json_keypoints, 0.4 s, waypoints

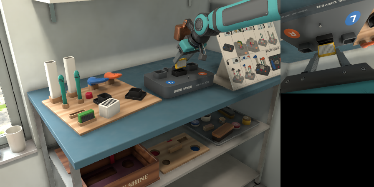R 679 -129 135, 64 -10 -76, 14 99 0, 55. Camera -53 698 471, 71 -57 -41, -64 -77 -3
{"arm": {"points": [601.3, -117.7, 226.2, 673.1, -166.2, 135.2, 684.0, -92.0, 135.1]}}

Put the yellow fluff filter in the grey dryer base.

{"arm": {"points": [600.9, -118.7, 217.9, 673.3, -162.6, 126.8, 682.9, -98.3, 126.6]}}
